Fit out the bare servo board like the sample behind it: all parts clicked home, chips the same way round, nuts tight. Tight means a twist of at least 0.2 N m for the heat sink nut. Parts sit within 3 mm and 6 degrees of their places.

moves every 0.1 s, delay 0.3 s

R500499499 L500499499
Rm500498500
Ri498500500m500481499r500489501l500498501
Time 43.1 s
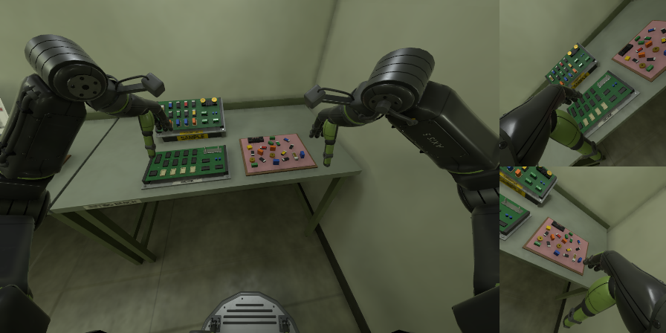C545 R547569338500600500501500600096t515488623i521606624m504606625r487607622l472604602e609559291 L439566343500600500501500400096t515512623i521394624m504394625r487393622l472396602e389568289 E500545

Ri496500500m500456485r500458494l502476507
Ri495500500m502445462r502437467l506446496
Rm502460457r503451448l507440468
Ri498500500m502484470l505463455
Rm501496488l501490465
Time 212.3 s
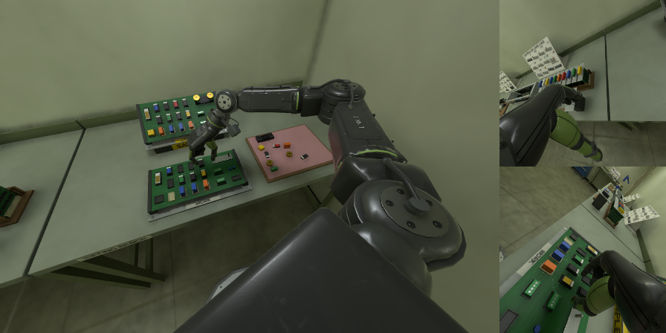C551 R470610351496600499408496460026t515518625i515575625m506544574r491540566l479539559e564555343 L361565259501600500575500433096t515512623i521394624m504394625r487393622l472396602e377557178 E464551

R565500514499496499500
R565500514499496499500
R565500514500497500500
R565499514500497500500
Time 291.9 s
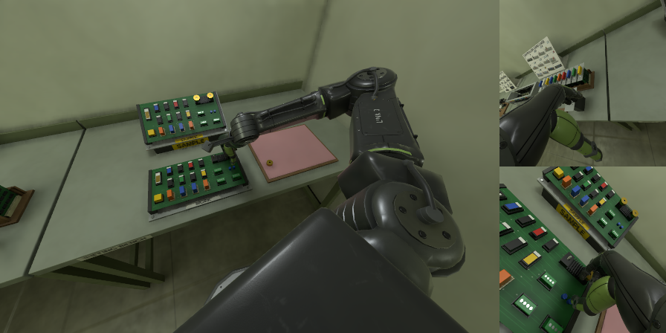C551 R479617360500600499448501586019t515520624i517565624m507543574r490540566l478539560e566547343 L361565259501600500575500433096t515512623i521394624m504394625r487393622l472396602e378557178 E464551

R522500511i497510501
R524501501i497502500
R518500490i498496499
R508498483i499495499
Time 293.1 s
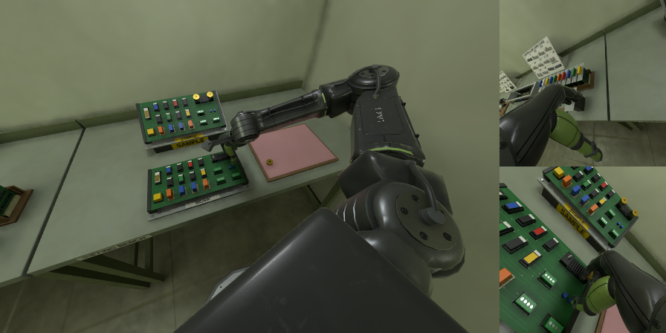C551 R479616360500600499449501586019t515520624i516566624m507543574r490540566l478539560e566546343 L361564259501600500575500433096t515512623i521394624m504394625r487393622l472396602e377557179 E464551

R522500513i497514502
R526500508i496516502
R527500503i494515501
R523502499i492511500
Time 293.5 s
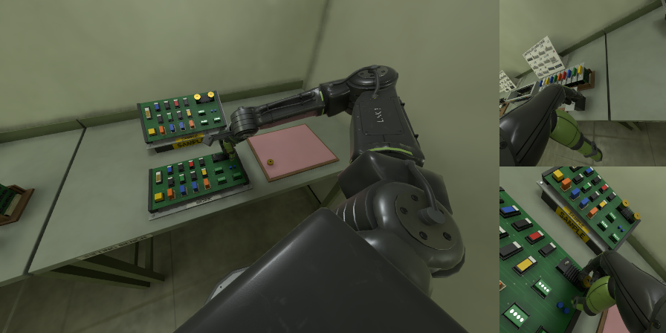C551 R481615362499600498446501584021t515520624i520569625m506543574r490540566l478539560e570546343 L361564259501600500575500433096t515512623i521394624m504394625r487393622l472396602e378557180 E464551

R514502496i490504499
R504502497i488497499e491497504
R495502500i488492499e481494507 Le502498494
R493500501i490489499e482495507
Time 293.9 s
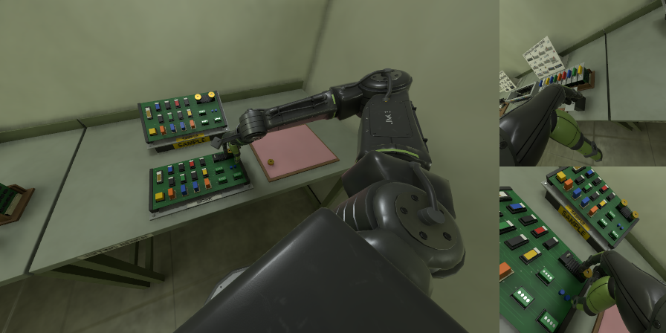C551 R483615357499600499445500584030t515520624i522587626m506543574r490540566l478539560e574547341 L362564259501600500575500433096t515512623i521394624m504394625r487393622l472396602e378557180 E464551

R496497499i493489498e488498504
R500493497i496490498e495499501
R501488497i497492498e499496500 Le500500499
R501488498i500498500
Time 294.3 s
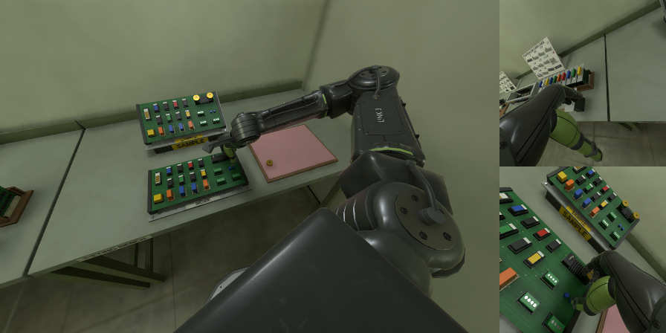C551 R480615356500600499448501585025t515520624i513577626m507543574r490540566l478539560e567546342 L361564259501600500575500433096t515512623i521394624m504394625r487393622l472396602e378557178 E464551

Ri501500500
Ri501501501
hold
R501499500
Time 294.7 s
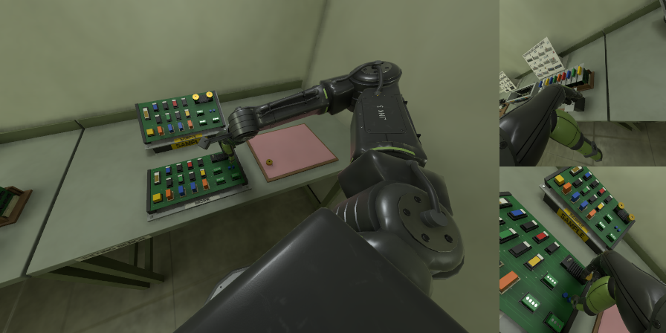C551 R479611355500600499449501586023t515520624i514573625m507543574r490540566l478539560e567544342 L361564259501600500575500433096t515512623i521394624m504394625r487393622l472396602e377557178 E464551

R505497500t500501500i500499500
R513495501
R527495504500498500500
R541496506500497500500
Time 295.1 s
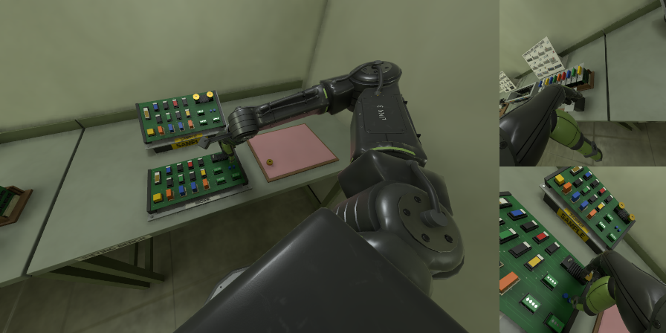C551 R480611355500600499449501586023t515521624i515573626m507543574r490540566l478539560e568544342 L361564259501600500575500433096t515512623i521394624m504394625r487393622l472396602e377557178 E464551

R552498506500497501500
R557500507500496500500
R557503507500496500500
R553508507500496500500
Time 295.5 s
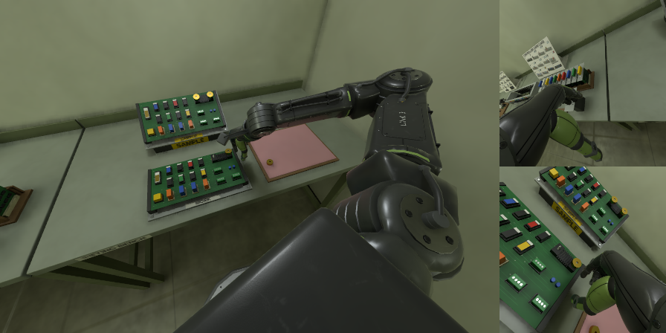C551 R500610358500600499445501584022t515521624i515573626m507543574r490540566l478539560e586547333 L361564259501600500575500433096t515512623i521394624m504394625r487393622l472396602e377557178 E464551

R540513505
R521517503500499500500
R507516501
R501507500
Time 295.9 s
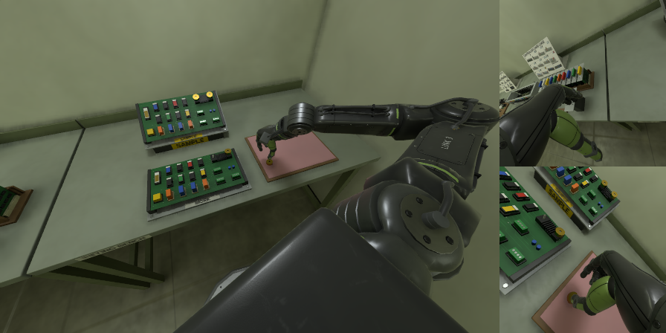C551 R519614361500600499442500581022t515521624i515573626m507543574r490540566l478539560e604553316 L361564259501600500575500433096t515512623i521394624m504394625r487393622l472396602e376557179 E464551

R500501499
hold
hold
hold
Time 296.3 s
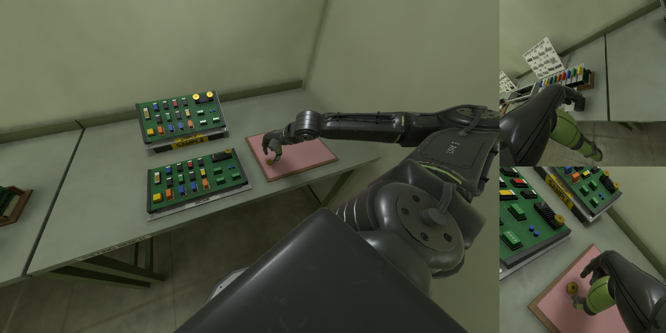C551 R520618361500600499441501581022t515521624i515573626m507543574r490540566l478539560e605553314 L361564259501600500575500433096t515512623i521394624m504394625r487393622l472396602e377557178 E464551

hold
R499499500
hold
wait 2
R500507500
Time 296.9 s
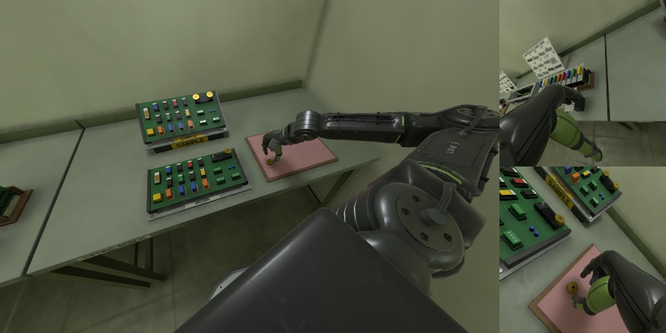C551 R520618361500600499441501581022t515521624i515573626m507543574r490540566l478539560e604553315 L361564259501600500575500433096t515512623i521394624m504394625r487393622l472396602e377557178 E464551

R499514500500501500500i500498500
R500516500t500505499i500494499m500500499r500500499l500500499
R500514500t500504500i500495500m499500500r500501500l501500500
R500509500t500504500i500495500r500500501
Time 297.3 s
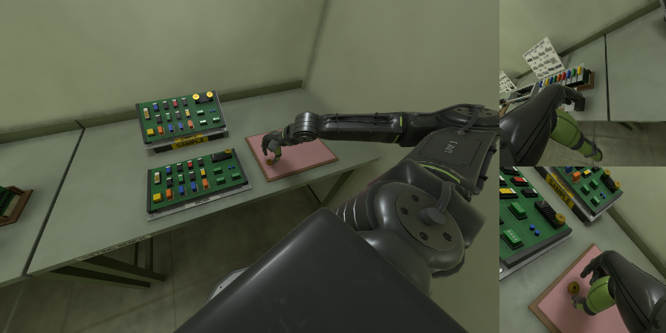C551 R520621361500600499442501581022t515521624i515572626m507543574r490540566l478539560e604553316 L361564259501600500575500433096t515512623i521394624m504394625r487393622l472396602e377557178 E464551

R500504499i500496500m500500501r500500501
Rt500503500i500495500
Rt500503500i500495500
R501499500t500504500i500499500
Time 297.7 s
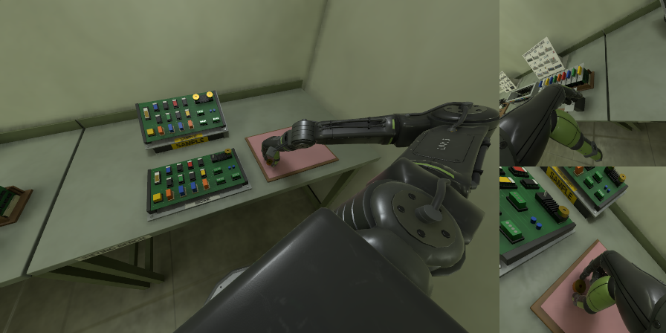C551 R520626361500600499442501582013t515526624i515566625m506543574r490540566l479539560e603553317 L361564259501600500575500433096t515512623i521394624m504394625r487393622l472396602e377557178 E464551

Rt500503500i501496499m500500499r500500499
R500498500t500507498i501492497m500500497r500500497l500500498
R500488500t500510497i501488496l500500497
R497475500m500500497r500500497
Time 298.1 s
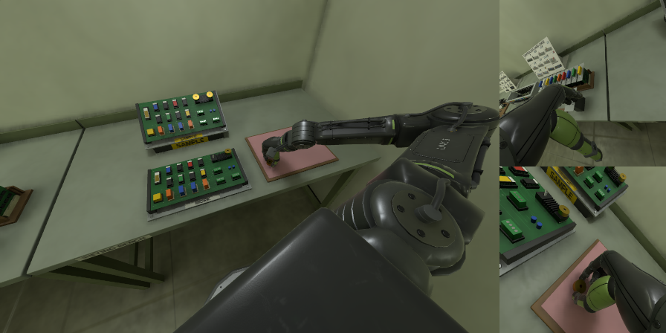C551 R520625361500600499442501582012t516527625i515565626m506543574r490540566l479539560e603553317 L361564259501600500575500433096t515512623i521394624m504394625r487393622l472396602e377557178 E464551

R483466500500500500500t501512497m500500497r500500497l501500497
R467464500499501500500m500500497r500500497
R450475500i502489497m500500497r500500497l501501498e461482540 Le500500499
R439488501500501499500m500500497r500500497l500500498e445477547
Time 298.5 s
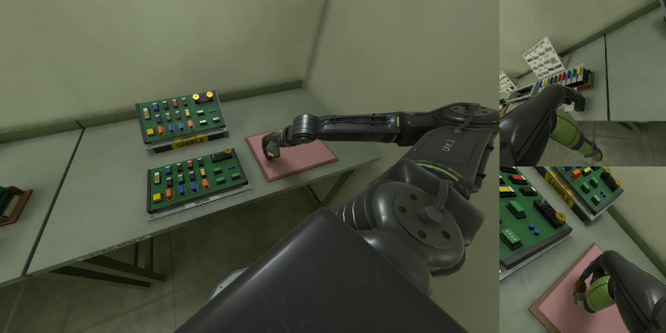C551 R514614361500600499442501582011t515528624i515563625m507544570r490540562l479539556e602553318 L361564259500600500575500433096t515512623i521394624m504394625r487393622l472396602e376557179 E464551

R435495501501502499500e438480544
R435499500500502500500m500500497r500501497l500500498e434487536
R437500500500502501500e433492528
R442501499m500500497l500501499e438496520
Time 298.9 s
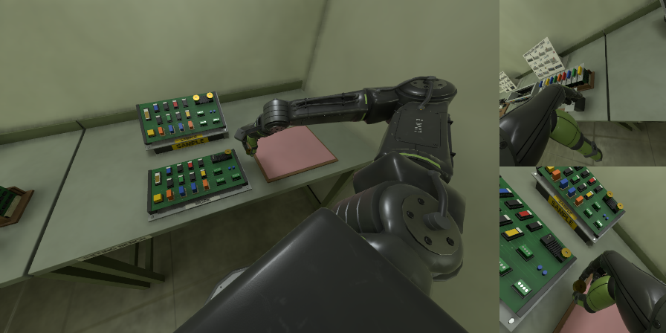C551 R492610362501600499444501583011t515528624i516563625m507544567r491540559l479539554e581545336 L361564259500600500575500433096t515512623i521394624m504394625r487393622l472396602e377558178 E464551

R456504499m500501498r499501499l500501499e453500512
R472506499e470503506
R488504500e484501502
Rr500502499l500501499e495499500
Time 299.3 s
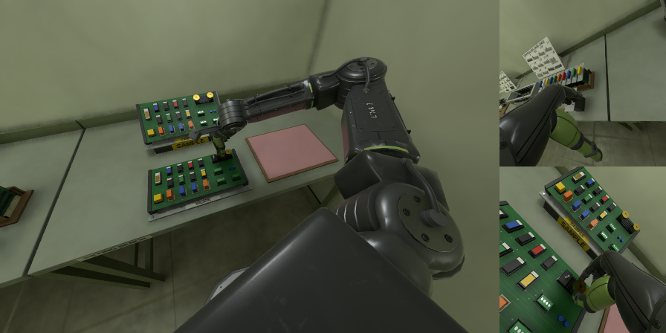C551 R467612362501600498446502584011t515528624i516563625m507544564r490541557l479540552e556543345 L361565259501600500575500433096t515512623i521394624m504394625r487393622l472396602e378558178 E464551

Le500497499
hold
hold
hold
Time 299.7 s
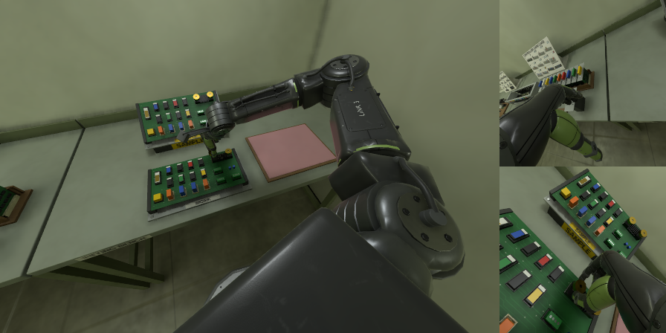C551 R464612362500600499446501584011t515528624i516563625m507545563r490543556l478541551e552542346 L361564259501600500575500433096t515512623i521394624m504394625r487393622l472396602e377557178 E464551

hold
hold
R502499500
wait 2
R502499499500501500500
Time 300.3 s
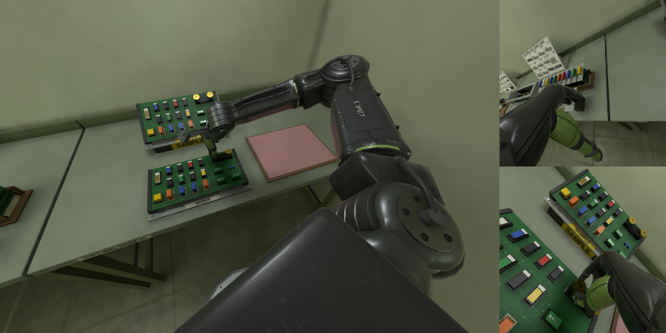C551 R464612362500600499446501584011t515528624i516563625m507545563r490543556l478541551e552542346 L361564259501600500575500433096t515512623i521394624m504394625r487393622l472396602e377557178 E464551

hold
R501499500500500499500
hold
R501500500501499499500
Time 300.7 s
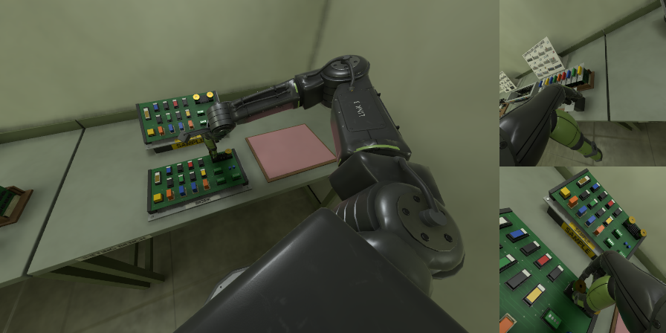C551 R464612362500600499446501584011t515528624i516563625m507545563r490543556l478541551e552542346 L361564259501600500575500433096t515512623i521394624m504394625r487393622l472396602e377557178 E464551

R501502500
R501503499
R501503499
R501502500
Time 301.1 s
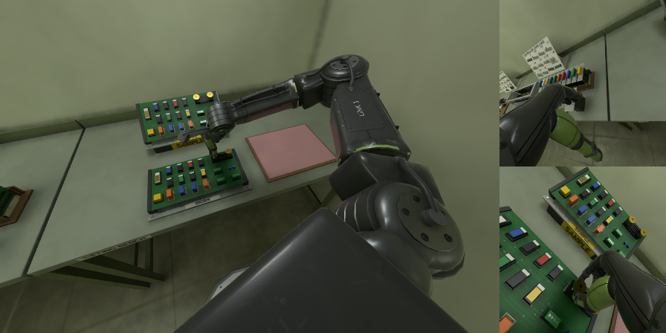C551 R464613362502600500445501584011t515528624i516563625m507545563r490543556l478541551e551542346 L361564259501600500575500433096t515512623i521394624m504394625r487393622l472396602e377557178 E464551

hold
hold
hold
R501501499
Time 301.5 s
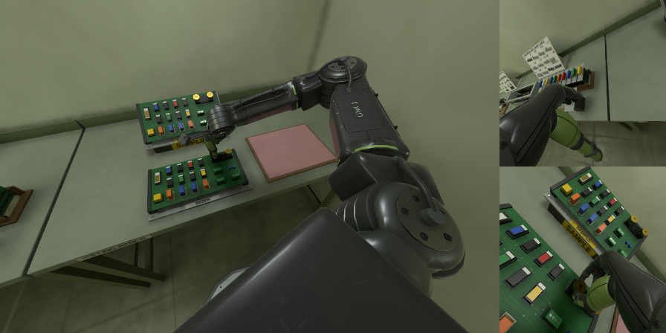C551 R464614362502600500445501584011t515528624i516563625m507545563r490543556l478541551e551543346 L361564259501600500575500433096t515512623i521394624m504394625r487393622l472396602e377557178 E464551

R501503499t501509498i501492498
R501503499t500503499i500497499
Rt500499500i500501500
Rt500497500i500503500
R502499499500500501500t500495500i500505500
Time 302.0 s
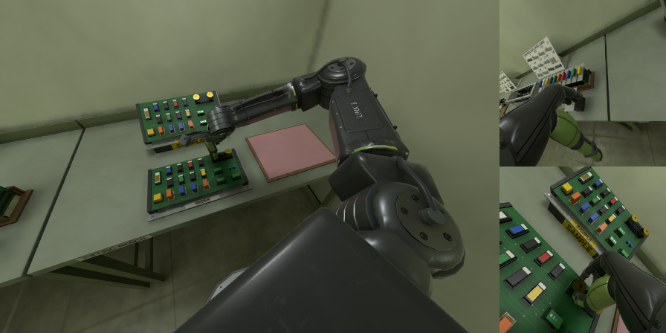C551 R464615362502600500445501584011t515528624i516563625m507545563r490543556l478541551e551544346 L361564259501600500575500433096t515512623i521394624m504394625r487393622l472396602e377557178 E464551

R505500495t500492500i500509500m500499505r500498504l500500503
R510500491t500496500i500507500m500500506r500499504l500499503
R515500493m500500506r500498507l501498506
R518500497m500500506r500500504l500499504
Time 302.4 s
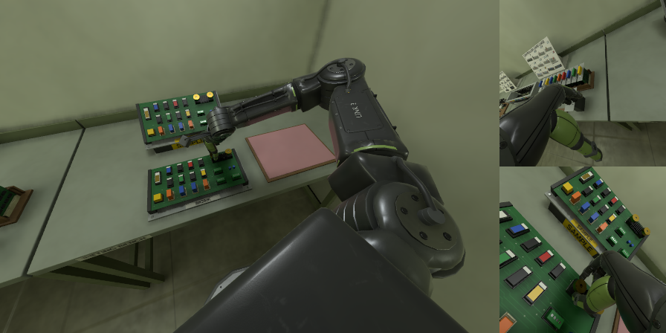C551 R464616362501600500445501584018t515524624i515568625m507545563r490543556l478541551e552544346 L361564259501600500575500433096t515512623i521394624m504394625r487393622l472396602e377557178 E464551

R518500493499500500500i500495499r500500503l500500503
R513500486i500493499m500500503r500500502l500500502
R504499482i500491499r500500502
R494499482i501491500
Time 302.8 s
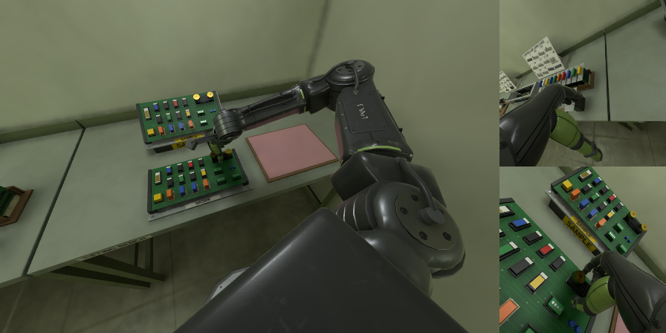C551 R470616359501600500446501584026t515521624i515579626m507544572r490541563l478540557e559545345 L361564259501600500575500433096t515512623i521394624m504394625r487393622l472396602e378557178 E464551

R485499487r500499501l501500501
R481500494m499500501r500499501
R483500505i501503501r500499501
R489499513i500505501
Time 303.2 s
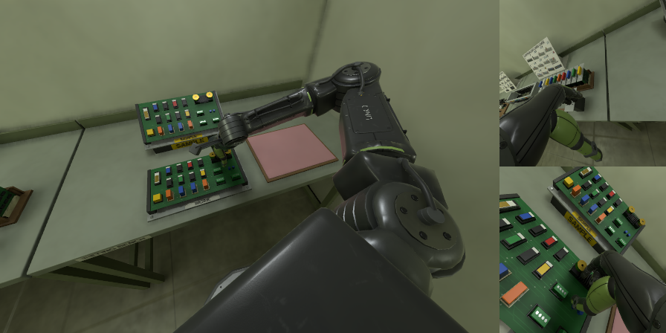C551 R470616353500600499446501584020t515521624i515566624m507544573r490541565l478539559e556545345 L361564259500600500575500433096t515512623i521394624m504394625r487393622l472396602e377557178 E464551

R498499518i500508501
R508500519i499510501e508497499
R517500514i498511501
R524500509i497509501
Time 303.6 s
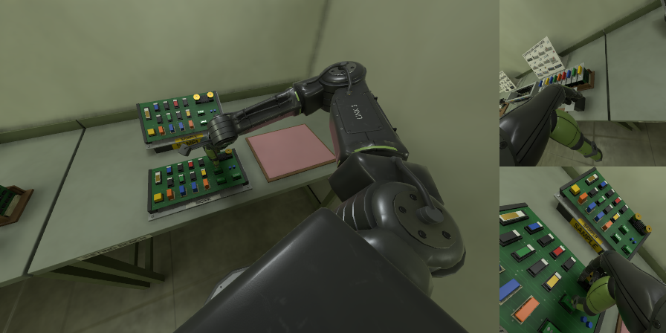C551 R465616356500600499445501583019t515521624i517565625m506544574r490540566l479539559e552545346 L361564259501600500575500433096t515512623i521394624m504394625r487393622l472396602e378557178 E464551

R522500496
R514499487i498495499
R503498482i499494499
R494499482i500493499
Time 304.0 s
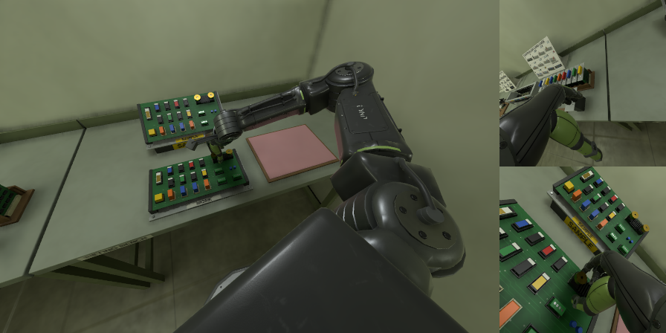C551 R471617359501600499445501584026t515521624i515581626m506544574r490540566l479539559e559545344 L361565259501600500575500433096t515512623i521394624m504394625r487393622l472396602e378557178 E464551

R486499488i501494500
R480499495
R482500506
R488500514i500505501e488497501
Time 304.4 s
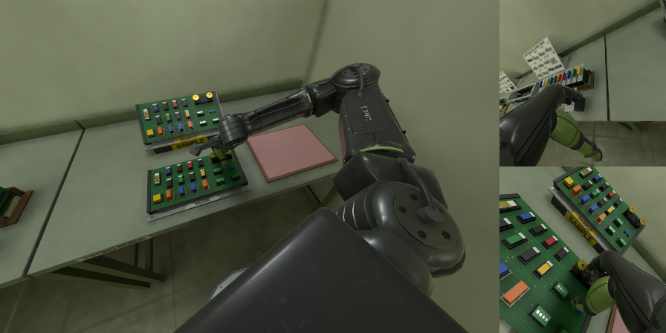C551 R471616353501600499446501584022t515521624i514572625m506543574r490540566l479539559e556546345 L361564259500600500575500433096t515512623i521394624m504394625r487393622l472396602e377557178 E464551

R499500518i499507501e499496500
R509500519i499509501
R517500515i498510501
R524501509i497508500
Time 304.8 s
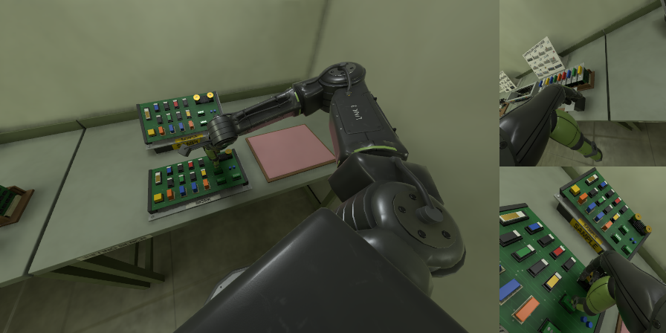C551 R465616356500600499445502583020t515521624i517567625m506544574r490540566l479539559e552545346 L361565259501600500575499433096t515512623i521394624m504394625r487393622l472396602e378557178 E464551

R521500496i497498500
R514498487i499494500
R502498483i500494500
R493499483i500494499
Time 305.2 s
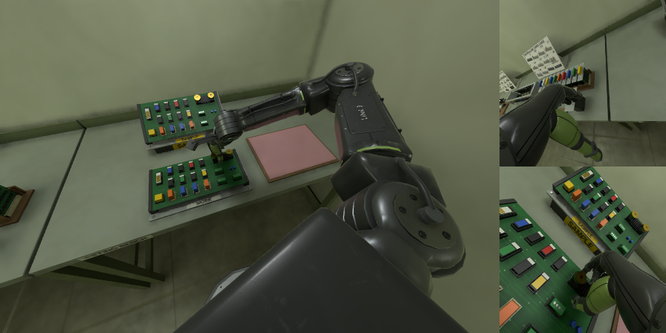C551 R471617359501600499445501584026t515521624i515580626m506544574r490540566l479539559e559546344 L361565259501600500575500433096t515512623i521394624m504394625r487393622l472396602e378557177 E464551

R486500488i501494499
R481500495i501498500
R483500506e482497502
R488500514i500505501
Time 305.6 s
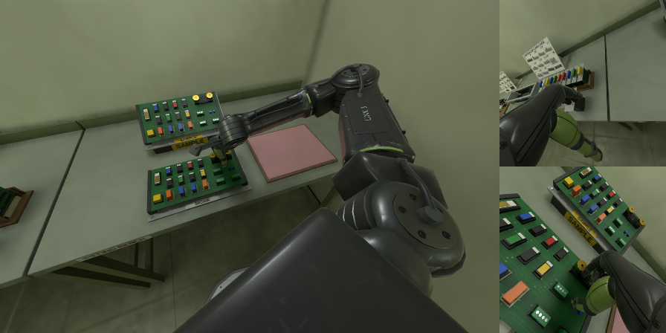C551 R470617353500600499446501584021t515521624i514570624m506543574r490540566l479539559e556546345 L361565259500600500575500433096t515512623i521394624m504394625r487393622l472396602e377557178 E464551

R498500518i499508501
R508500519i498510502
R517500515i498510501
R524501510i497508501
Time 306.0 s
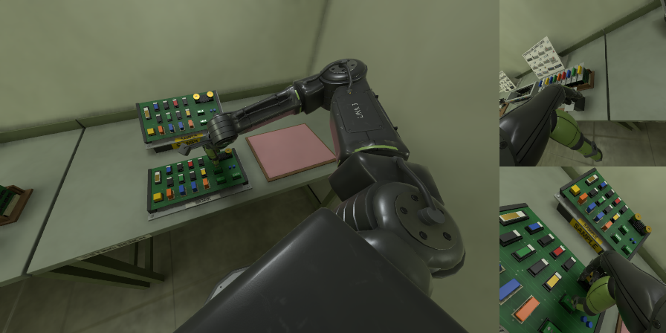C551 R465615356500600499445501583020t515521624i517567624m506544574r490540566l479539559e552544346 L361564259501600500575500433096t515512623i521394624m504394625r487393622l472396602e378557179 E464551

R521501496i498498500
R514499487i499495500
R503498483i500494499
R494499483i500493499
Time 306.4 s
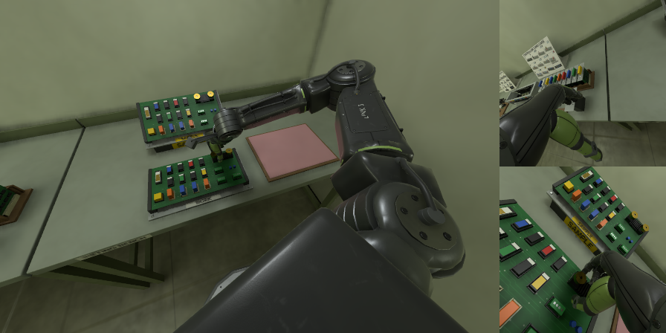C551 R471615358500600499445501584026t515521624i514581626m506544574r490540566l479539559e559545344 L361563259501600500575500433096t515512623i521394624m504394625r487393622l472396602e377557178 E464551

R485500488i501493499e482497504
R480500495
R483500506
R489501514i500504501
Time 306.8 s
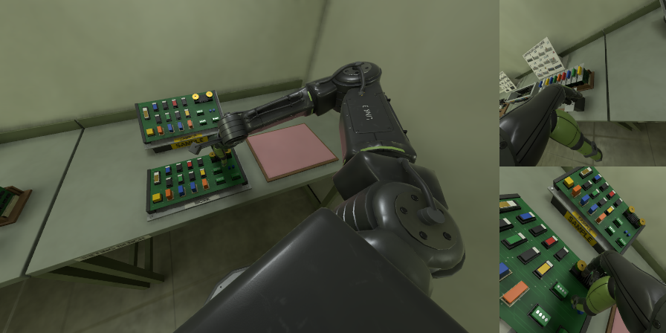C551 R470616353501600499446501584021t515521624i514570625m506543574r490540566l479539559e556545345 L361564259501600500575500433096t515512623i521394624m504394625r487393622l472396602e377557178 E464551

R499500519i500506502
R508499520i499509502
R517500515i498509501
R524501509i498507500
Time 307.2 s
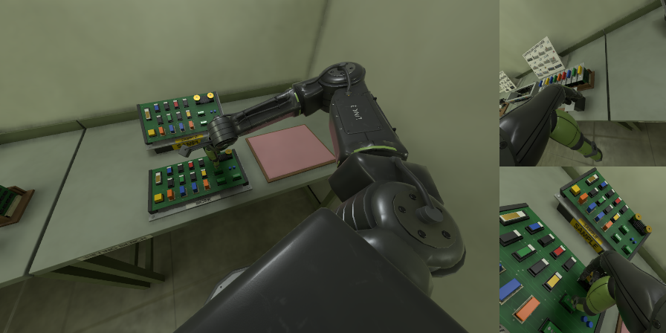C551 R465617355501600499445501583020t515521624i516567624m506544574r490540566l479539559e552546346 L361565259501600500575500433096t515512623i521394624m504394625r487393622l472396602e378557178 E464551

R521500496i498498499
R514499487i499494499
R503498483i499493500e499497500
R494499483i500492500
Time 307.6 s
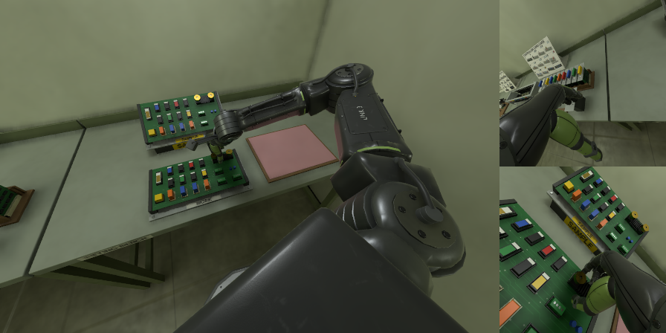C551 R471617359501600499445501584027t515521624i515581626m506544574r490540566l479539559e559546344 L361565259501600500575500433096t515512623i521394624m504394625r487393622l472396602e378557177 E464551

R486499489i501494500
R481500496i501497500
R483500506
R488500514i500504500
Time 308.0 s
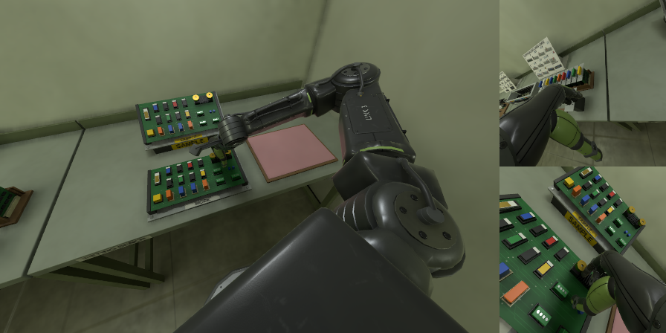C551 R471616353500600499446501584022t515521624i514572625m506543574r490540566l479539559e556545345 L361564259501600500575500433096t515512623i521394624m504394625r487393622l472396602e377557178 E464551

R498500518i499506501
R507500520i499509501
R507499520i498510501
R504499519i497509501
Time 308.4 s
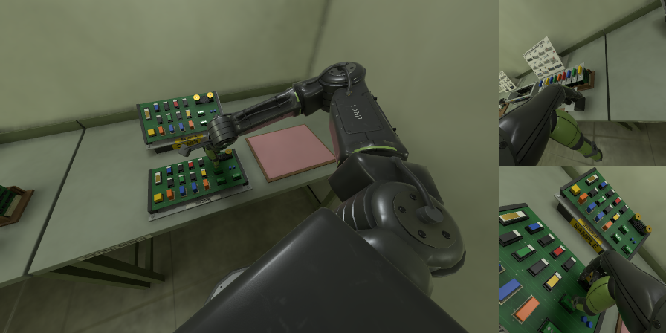C551 R465616355501600499445501583019t515521624i516566624m506544574r490540566l479539559e552546346 L361565259501600500575500433096t515512623i521394624m504394625r487393622l472396602e378557178 E464551

R500499509i498502500
Ri500498500
hold
Ri500497499
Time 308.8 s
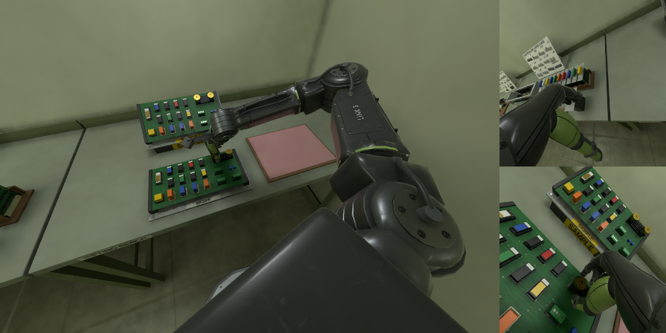C551 R465616362501600499445501584024t515521624i515577626m506544574r490540566l479539559e553546346 L361564259501600500575500433096t515512623i521394624m504394625r487393622l472396602e377557178 E464551

Ri500498500
hold
R503500498i500499500
R506500493e501496499
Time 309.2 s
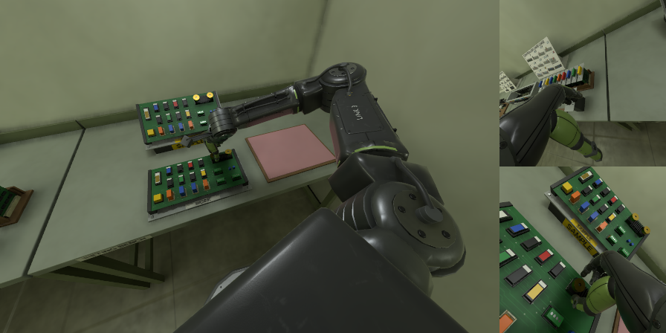C551 R465616362501600499445501584023t515521624i515574625m506544574r490540566l479539559e552546346 L361565259501600500575500433096t515512623i521394624m504394625r487393622l472396602e378557178 E464551

R510500492e507498499
R515499496e514500498 Le499500502
R518499495
R517500489i500493499
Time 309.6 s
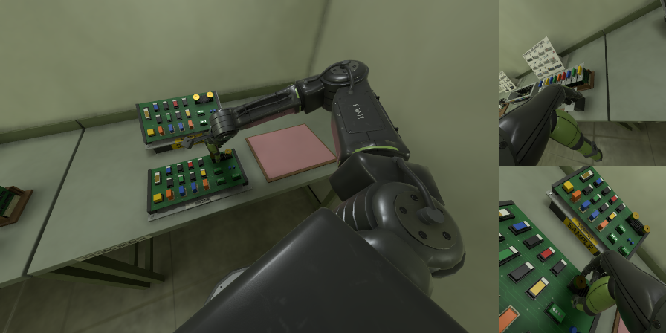C551 R467616360501600499445501584025t515521624i515577626m506544574r490540566l479539559e554545346 L361565259501600500575499433096t515512623i521394624m504394625r487393622l472396602e378557178 E464551

R509499484i501492499
R499500481i501491499
R489499484i502492500
R483499491
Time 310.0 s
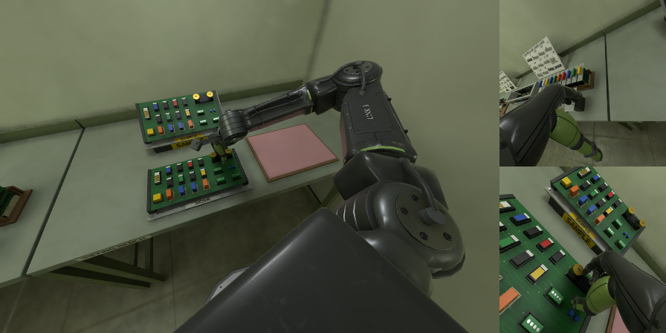C551 R472616356501600499446501584025t515521624i514577625m506544574r490540566l479539559e559545344 L361564259501600500575500433096t515512623i521394624m504394625r487393622l472396602e377556178 E464551

R483500501
R487499510i499502500
R494499515i499504500
R504499518i498508501e502497499
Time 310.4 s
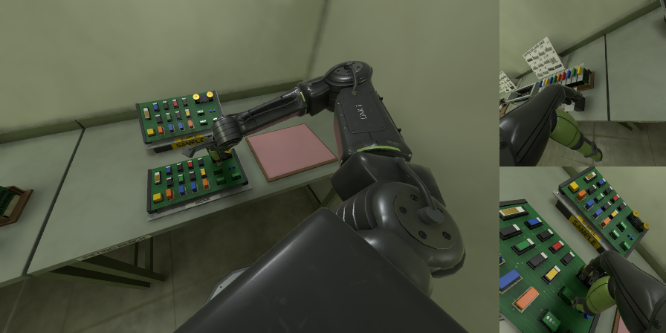C551 R466616353501600499445501584019t515521624i516566625m506544574r490540566l479539559e553545346 L361564259501600500575500433096t515512623i521394624m504394625r487393622l472396602e377557178 E464551

R513499517i498511502
R522500513i497512502
R527500508i495512501
R525502496
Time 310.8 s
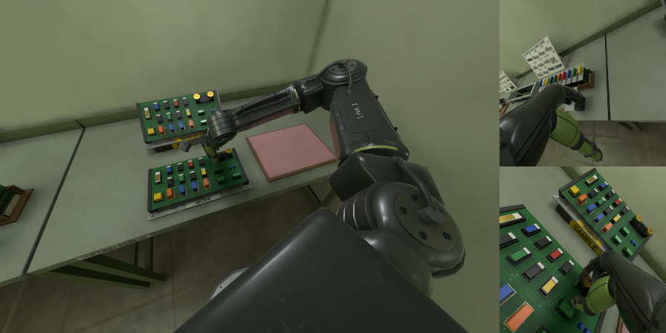C551 R466615358500600498443501582022t515521624i518572626m506544574r490540566l479539559e554544346 L361564259501600500575500433096t515512623i521394624m504394625r487393622l472396602e378557179 E464551

R512500484i498494499
R499498480i500495500
R495497483i501495500
R497495486i502495500
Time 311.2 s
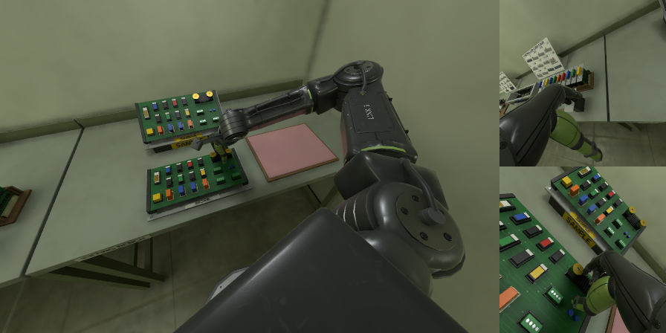C551 R472615356500600499445501584026t515521624i513579625m506544574r490540566l479539559e559545344 L361563259500600500574500433096t515512623i521394624m504394625r487393622l472396602e376556178 E464551

R501492493i501497500
R503488497
R502489499i500499500
hold
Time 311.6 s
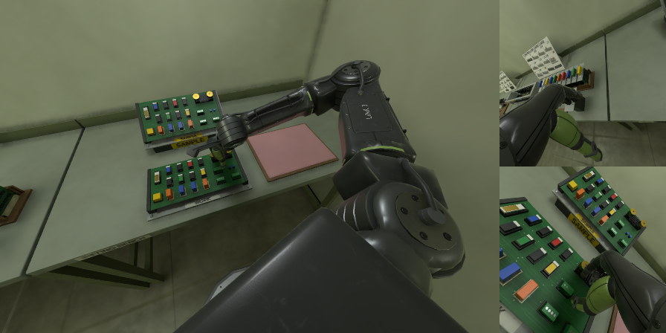C551 R472613351501600499446501584023t515521624i515574625m506544574r490540566l479539559e559544345 L361564259501600500575500433096t515512623i521394624m504394625r487393622l472396602e377557178 E464551

hold
hold
hold
R501499500
